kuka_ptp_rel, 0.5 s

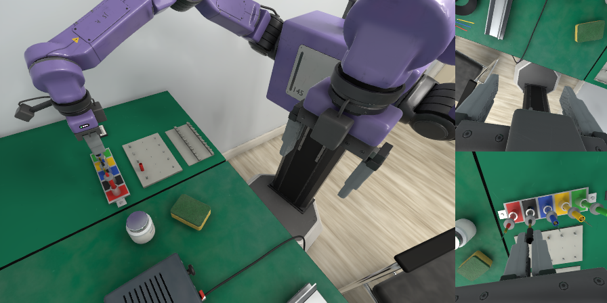R joints 125 21 22 61 124 83 -5, 632 -304 162, -1 0 -100, -17 -99 0, 10. L joints 151 34 55 103 -10 -106 86, 431 137 340, 0 0 -100, 0 -100 0, 94. Torso joints 664. Base. Camera 692 182 600, -51 -44 -74, -71 70 7

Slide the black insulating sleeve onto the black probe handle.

R: PTP_REL {A1 -2.19, A2 0.42, A3 0.46, A4 0.55, A5 -0.02, A6 -2.96, A7 1.65}
R: GRIP(8.4)
